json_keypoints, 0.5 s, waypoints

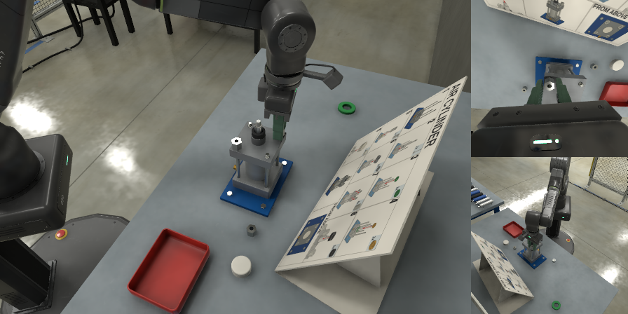R 687 -136 160, 0 0 -100, -48 -88 0, 26. Base. Camera 501 -616 660, 12 64 -76, 97 -23 -4
{"arm": {"points": [687.0, -136.1, 280.0, 697.7, -116.2, 159.9, 675.4, -156.7, 160.1]}, "base": [0.0, 0.0, 0.000]}

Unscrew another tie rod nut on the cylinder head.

{"arm": {"points": [686.5, -136.7, 279.7, 709.6, -138.4, 159.7, 663.5, -134.7, 159.7]}, "base": [-0.3, 0.0, 0.000]}
